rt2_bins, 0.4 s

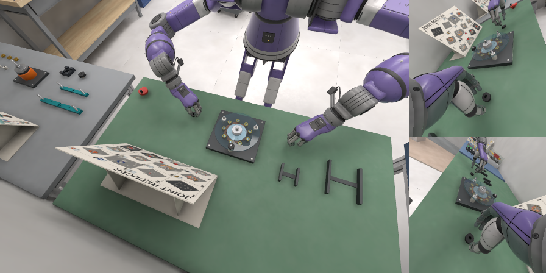R 457 -217 46, 0 0 -100, 37 93 0, 39, tips 15 20 125, 23 74 126, 6 74 126, -10 40 66. L 459 225 44, 0 0 -100, -64 77 0, 35, tips 15 -22 124, 24 -72 125, 6 -71 125, -10 -40 66. Base. Camera 877 59 696, -42 -24 -88, -36 93 -8

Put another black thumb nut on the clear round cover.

0 128 128 128 128 128 128 163 128 131 128 128 128 128 128 128 128 128 128 128 128 128 128 128 128 128 162 128 128 128 128 128 128 128 128 128 128 128 128 128 128 128
